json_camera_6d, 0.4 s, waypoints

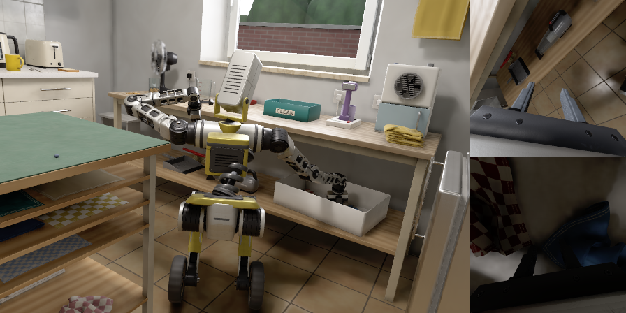R 590 311 2059, 4 89 46, 100 -1 -5, 44. L -195 -179 1913, 6 63 78, 0 78 -63, 51. Base. Camera 1121, 8 -96 -28
{"right": {"position": [0.590, 0.311, 2.059], "rotation": [0.042, -0.459, 0.887, 0.998, -0.014, -0.054], "gripper": 0.044}, "left": {"position": [-0.195, -0.179, 1.913], "rotation": [0.998, -0.040, -0.051, -0.001, 0.780, -0.626], "gripper": 0.051}, "base": [0.000, 0.000, 0.000]}

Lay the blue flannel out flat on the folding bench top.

{"right": {"position": [0.591, 0.320, 2.061], "rotation": [0.042, -0.459, 0.888, 0.998, -0.014, -0.054], "gripper": 0.044}, "left": {"position": [-0.195, -0.179, 1.913], "rotation": [0.998, -0.040, -0.051, 0.000, 0.780, -0.626], "gripper": 0.051}, "base": [0.000, 0.000, 0.000]}
